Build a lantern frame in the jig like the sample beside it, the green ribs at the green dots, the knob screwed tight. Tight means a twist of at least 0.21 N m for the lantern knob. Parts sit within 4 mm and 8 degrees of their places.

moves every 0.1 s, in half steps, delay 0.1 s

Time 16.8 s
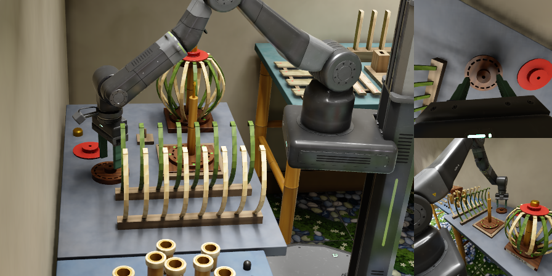C528 R445737658501600500439500579061e512614666

R502504501
hold
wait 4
R502496501
hold
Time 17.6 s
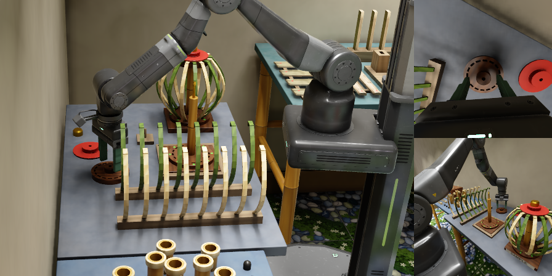C528 R445738658500600500439500580061e512615666

hold
hold
R502506501500510500500
R501514502500518500500
R501516504500522500500
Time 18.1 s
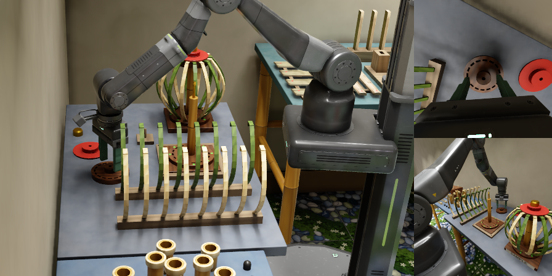C528 R445738658500600500442500581061e512615666

R501514504501520502500
R501508502501514502500
hold
hold
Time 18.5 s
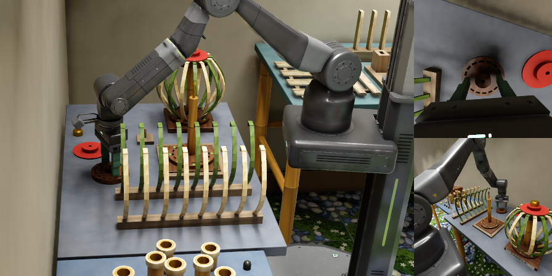C528 R445742659500600500453500589061e510617665

R502498501500498500460
R502498501500498500460
R502498501500500500460
R502498501500500500460
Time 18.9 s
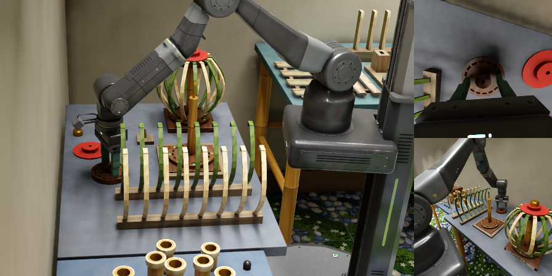C528 R445742659500600500453500588060e510617665

R501498502500500500462
hold
hold
R502498501
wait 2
